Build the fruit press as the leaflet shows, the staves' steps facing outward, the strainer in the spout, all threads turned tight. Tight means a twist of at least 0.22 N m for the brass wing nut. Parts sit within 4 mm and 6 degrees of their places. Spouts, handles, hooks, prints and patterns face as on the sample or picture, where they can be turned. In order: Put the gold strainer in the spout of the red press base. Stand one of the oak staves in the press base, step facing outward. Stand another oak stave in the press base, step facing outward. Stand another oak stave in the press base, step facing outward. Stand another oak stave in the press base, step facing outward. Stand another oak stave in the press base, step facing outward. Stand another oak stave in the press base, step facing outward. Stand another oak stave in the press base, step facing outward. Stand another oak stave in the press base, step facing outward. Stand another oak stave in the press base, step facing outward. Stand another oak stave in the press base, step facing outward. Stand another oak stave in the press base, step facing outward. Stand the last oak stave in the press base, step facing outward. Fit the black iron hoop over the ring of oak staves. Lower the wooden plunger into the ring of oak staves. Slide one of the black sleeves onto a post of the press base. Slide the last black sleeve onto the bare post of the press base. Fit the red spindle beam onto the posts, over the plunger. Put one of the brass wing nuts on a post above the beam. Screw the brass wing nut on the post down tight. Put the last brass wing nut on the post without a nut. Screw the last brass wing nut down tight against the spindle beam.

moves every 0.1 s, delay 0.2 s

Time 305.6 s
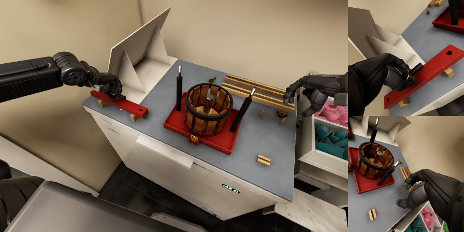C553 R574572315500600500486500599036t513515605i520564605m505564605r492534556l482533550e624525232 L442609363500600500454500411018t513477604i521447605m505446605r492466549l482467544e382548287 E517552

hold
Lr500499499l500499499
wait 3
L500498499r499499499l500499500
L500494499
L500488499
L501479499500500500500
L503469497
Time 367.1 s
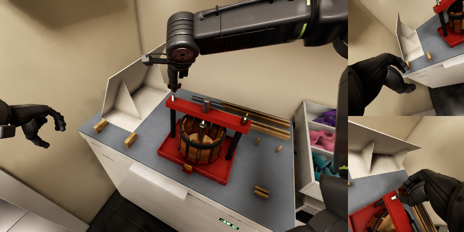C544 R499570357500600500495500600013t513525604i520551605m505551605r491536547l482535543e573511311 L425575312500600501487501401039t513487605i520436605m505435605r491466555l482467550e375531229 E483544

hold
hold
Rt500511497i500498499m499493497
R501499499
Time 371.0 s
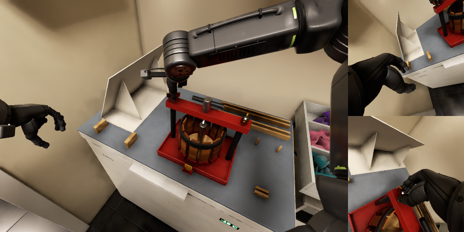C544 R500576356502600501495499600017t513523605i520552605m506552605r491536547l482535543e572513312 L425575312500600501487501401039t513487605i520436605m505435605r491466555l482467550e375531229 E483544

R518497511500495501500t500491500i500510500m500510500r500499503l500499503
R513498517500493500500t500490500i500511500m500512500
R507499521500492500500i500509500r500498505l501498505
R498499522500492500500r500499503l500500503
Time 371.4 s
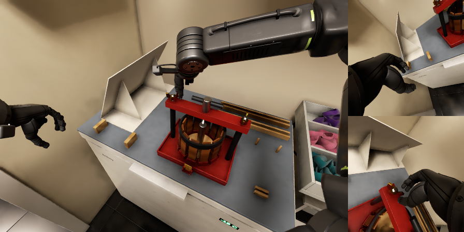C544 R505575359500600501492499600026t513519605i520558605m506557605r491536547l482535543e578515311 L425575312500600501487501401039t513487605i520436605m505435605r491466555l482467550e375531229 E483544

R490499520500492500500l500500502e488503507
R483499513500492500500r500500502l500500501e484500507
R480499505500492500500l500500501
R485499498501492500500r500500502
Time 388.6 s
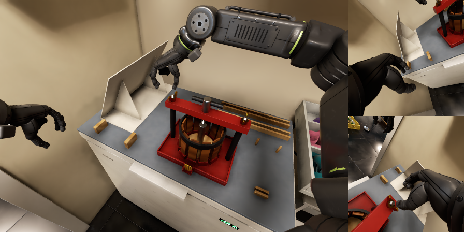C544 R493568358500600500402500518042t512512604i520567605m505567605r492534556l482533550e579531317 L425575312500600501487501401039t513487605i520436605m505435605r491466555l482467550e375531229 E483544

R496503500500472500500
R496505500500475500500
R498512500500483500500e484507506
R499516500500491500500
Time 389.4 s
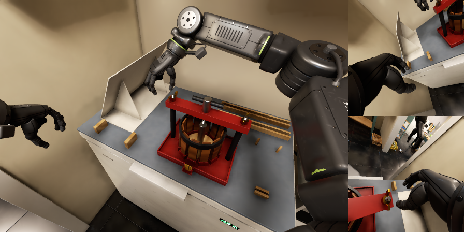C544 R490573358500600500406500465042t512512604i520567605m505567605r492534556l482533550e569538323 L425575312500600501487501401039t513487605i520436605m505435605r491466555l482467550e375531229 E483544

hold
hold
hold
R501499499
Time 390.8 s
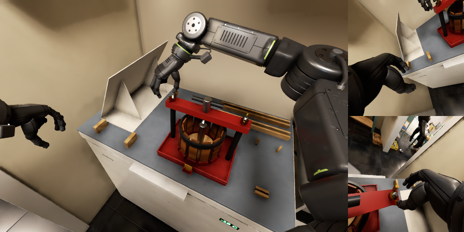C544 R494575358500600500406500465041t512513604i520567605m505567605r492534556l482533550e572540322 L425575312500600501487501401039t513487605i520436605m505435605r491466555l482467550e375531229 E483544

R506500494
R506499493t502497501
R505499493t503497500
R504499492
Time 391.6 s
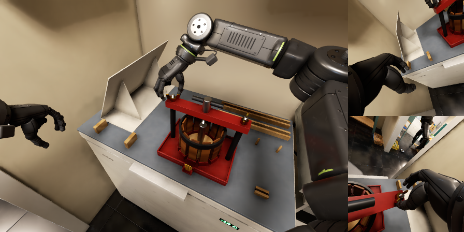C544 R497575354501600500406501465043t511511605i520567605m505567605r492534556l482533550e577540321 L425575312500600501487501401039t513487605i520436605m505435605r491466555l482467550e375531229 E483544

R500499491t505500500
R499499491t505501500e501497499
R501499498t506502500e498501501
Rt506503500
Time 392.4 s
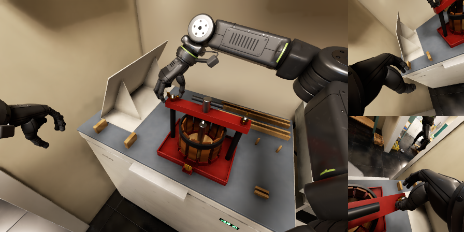C544 R497575352501600500406501465044t514510604i520567605m505567605r492534556l482533550e578540320 L425574312500600501487501401039t513487605i520436605m505435605r491466555l482467550e375531229 E483544

R501499498t502504500
R501497497
R502495497500500501500t501504500
R502491497
R502485497
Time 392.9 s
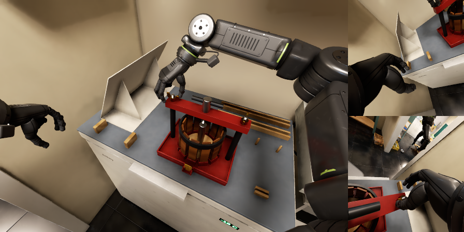C544 R498575352501600500406501465043t514511605i520567605m505567605r492534556l482533550e578540320 L425575312500600501487501401039t513487605i520436605m505435605r491466555l482467550e375531229 E483544

R501482499e497490499
R502481502t500501500e495485499
R502484506t498498500e494486499
R503488507
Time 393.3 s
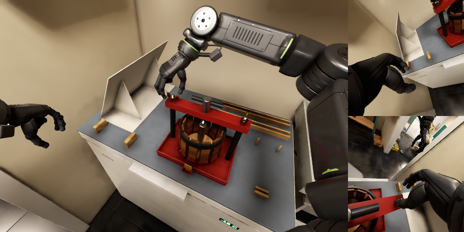C544 R498570352500600500406500465040t515514604i520567605m505567605r492534556l482533550e578538320 L425574312500600501487501401039t513487605i520436605m505435605r491466555l482467550e375531229 E483544

R503493506
hold
hold
hold
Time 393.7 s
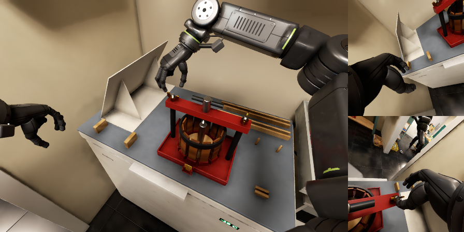C544 R499566354500600500406500465041t513513604i520567605m505567605r492534556l482533550e577534319 L425574312500600501487501401039t513487605i520436605m505435605r491466555l482467550e375531229 E483544

R500506499501501500500t500501500i500499500m500499500
R500513500501502500500t500505500i500493500m500493500
R500519500i500490500m500490500
R501521500500502500500t500505500i500494500m500495500
R501518500t500504500i500496500m500496500
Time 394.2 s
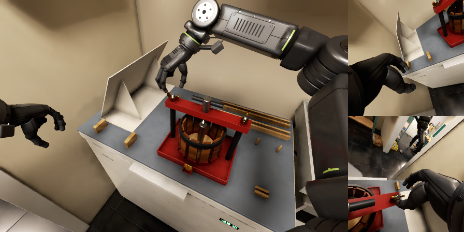C544 R499568355500600501406500466038t513514605i520564606m505565605r492534556l482533550e577535320 L425574312500600501487501401039t513487605i520436605m505435605r491466555l482467550e375531229 E483544

R501514499t500504500
Rt500504500m500498500
R500503498t500507499i499495499m500496499r500500499
Rt500502500i500499500m500499500r500501500
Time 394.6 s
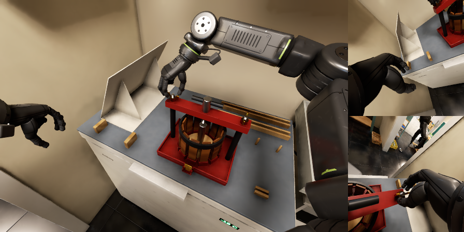C544 R499575355500600500405500468025t513519605i520557606m505557605r492534556l482533550e578538320 L425574312500600501487501401039t513487605i520436605m505435605r491466555l482467550e375531229 E483544

Ri500501500r500501500
Rr500500501
R501499499500502500500i500501500
R500499499500513500500
R500499499500525500500e514492492
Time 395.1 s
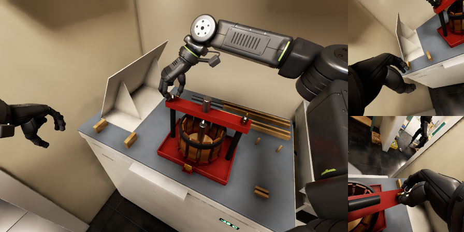C544 R499576355500600500405500468020t513523604i520556605m505556605r492534556l482533550e578539320 L425574312500600501487501401039t513487605i520436605m505435605r491466555l482467550e375531229 E483544

R500499499500528500500r500500499
R500499499500526500500
R500499499500523501500
R500499500500521501500
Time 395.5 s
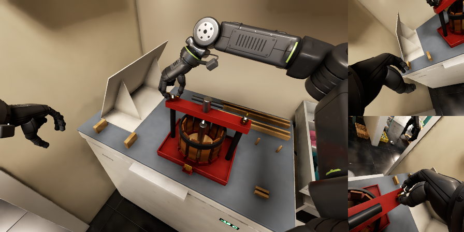C544 R499576355500600500400500490021t512522605i520556605m506557606r492534556l482533550e582537318 L425575312500600501487501401039t513487605i520436605m505435605r491466555l482467550e375531229 E483544

R500499500500521500500e507489493
R500499500500521500500
R500499499500521500500t503501500m499498499
R500499500500521500500
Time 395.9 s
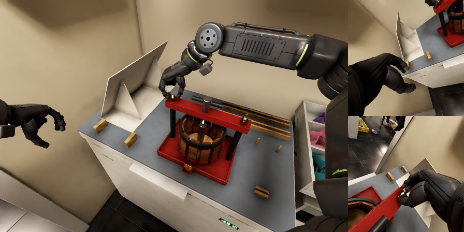C544 R498576355500600500402500518022t511522605i520556605m506557606r492534555l482533550e585534315 L425575312500600501487501401039t513487605i520436605m505435605r491466555l482467550e375531229 E483544

R500499500500521500500t504502500
R501499500500522500500m498497499
R501499500500522500500t505503499e498487496
R501499500500522500500
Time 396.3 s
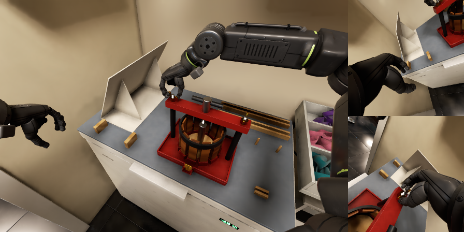C544 R498576355500600500409500542023t510521605i520556605m506558606r492534555l482533550e586530314 L425575312500600501487501401039t513487605i520436605m505435605r491466555l482467550e375531229 E483544

R501499500500522500500t506504499m499496498
R501499500501521500500
R501499500501517500500t508505500
R501499500500512500500t509505500m498495499
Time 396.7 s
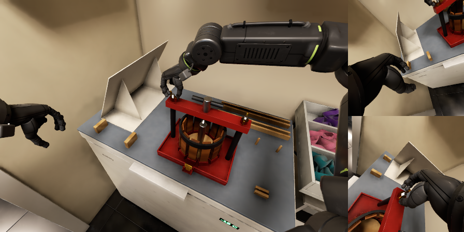C544 R498576355500600500423500564024t509521604i520556605m506558606r492534555l482533550e586526313 L425574312500600501487501401039t513487605i520436605m505435605r491466555l482467550e375531229 E483544

R502499500500509500500t511506500
R501500499500500500500m497494498
R501500499t512506499
Rt513507499m497493498
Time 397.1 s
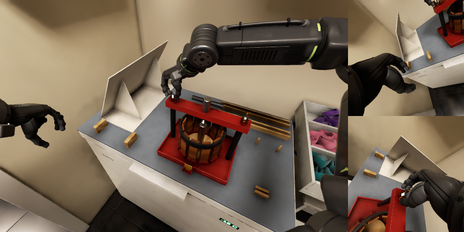C544 R498575355500600500435500576024t508521605i520556605m506558606r492534555l482533550e584524312 L425574312500600501487501401039t513487605i520436605m505435605r491466555l482467550e375531229 E483544

Rt514507499m498493498
Rt514507498
Rt515507498m498493497
R502500500500500500500t516502498i500506500m498499497
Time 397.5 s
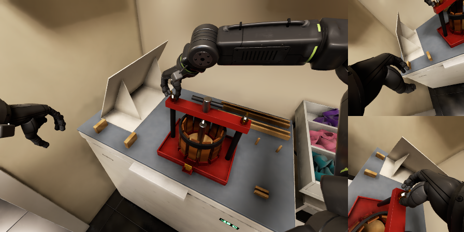C544 R497576355500600500432500574024t509521605i520556605m505558606r492534555l482533550e585524312 L425574312500600501487501401039t513487605i520436605m505435605r491466555l482467550e375531229 E483544

R502500500500497500500t516499499i500507500m498502498
R502499500500493500500t516498499i500506500m498503498
R502498499500488500500m498503499
R501497498500485500500t513498499
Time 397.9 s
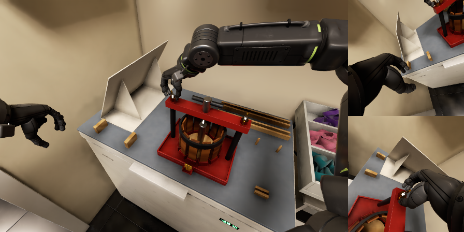C544 R498576355500600500431500572027t511520604i520561605m505559604r492534555l482533550e585525312 L425574312500600501487501401039t513487605i520436605m505435605r491466555l482467550e375531229 E483544

R501493498500484500500m499501500
R501487498500488500500t507500500m499501501
R500479498500492500500t504501500
R500477499500496500500t496500501m502501501e498492498
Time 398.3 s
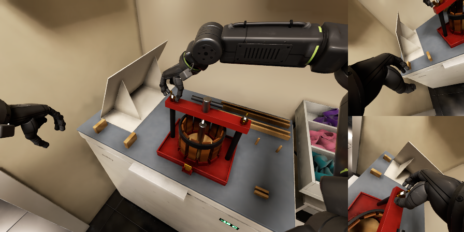C544 R498575355500600500419500559036t523515604i520563605m503563604r492534555l482533550e586527312 L425574312500600501487501401039t513487605i520436605m505435605r491466555l482467550e375531229 E483544

R500479499t490499501
R501486499t489499501
Rt492500500
hold
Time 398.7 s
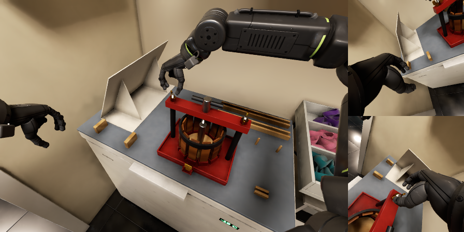C544 R498568355500600500415500553036t521515604i520563605m505564605r492534555l482533550e586525312 L425574312500600501487501401039t513487605i520436605m505435605r491466555l482467550e375531229 E483544

Rt498500500
hold
Ri500501500
R500495499t500494500i500506500m500506500
R500487499t500488500i500512500m500512500
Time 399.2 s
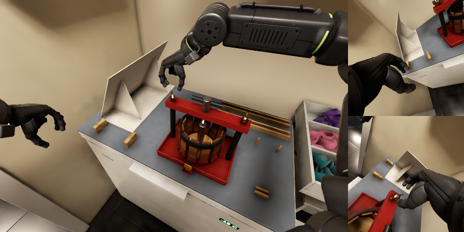C544 R498566355500600500415500553036t513515605i520564605m505564605r492534555l482533550e586525312 L425575312500600501487501401039t513487605i520436605m505435605r491466555l482467550e375531229 E483544

R500474499
R501460499
R501449499e492482495
R500445498e490480495
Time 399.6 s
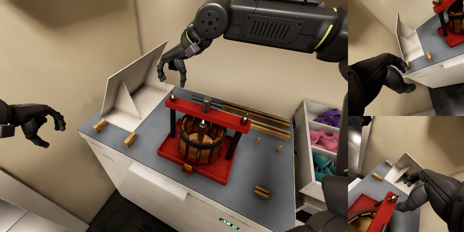C544 R498561355500600500415500553058t513504605i520575606m505575605r492534555l482533550e586524311 L425575312500600501487501401039t513487605i520436605m505435605r491466555l482467550e375531229 E483544

R500451498e489482496
R500463498e491487498
R501477499e494492499
hold
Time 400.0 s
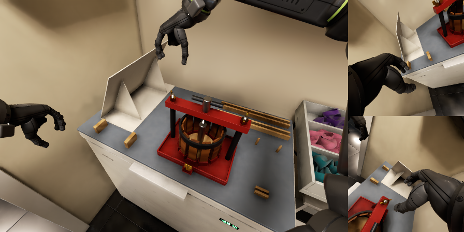C544 R498543355500600500415500553060t513503605i520575605m505576605r492534555l482533550e583517310 L425574312500600501487501401039t513487605i520436605m505435605r491466555l482467550e375531229 E483544

hold
hold
hold
hold
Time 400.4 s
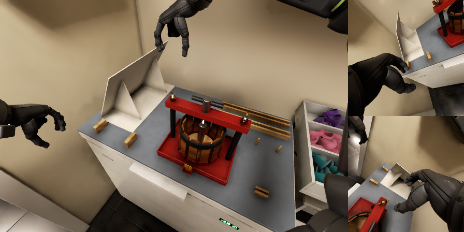C544 R498539355500600499415500553060t513503605i520575605m505576605r492534555l482533550e581515309 L425575312500600501487501401039t513487605i520436605m505435605r491466555l482467550e375531229 E483544

hold
hold
hold
hold
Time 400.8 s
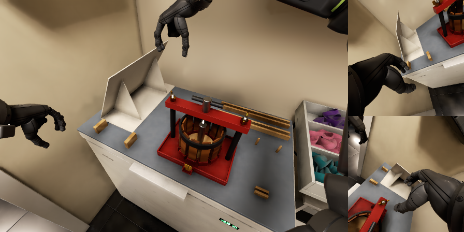C544 R498539355500600500415500553060t513503605i520575605m505576605r492534555l482533550e581515309 L425575312500600501487501401039t513487605i520436605m505435605r491466555l482467550e375531229 E483544

hold
hold
hold
hold
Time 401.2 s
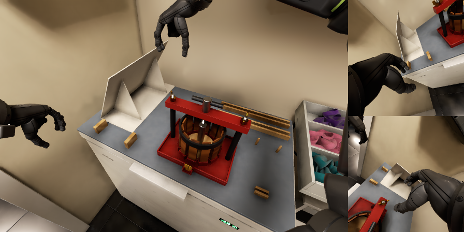C544 R498539355500600500415500553060t513503605i520575605m505576605r492534555l482533550e581515309 L425575312500600501487501401039t513487605i520436605m505435605r491466555l482467550e375531229 E483544

done
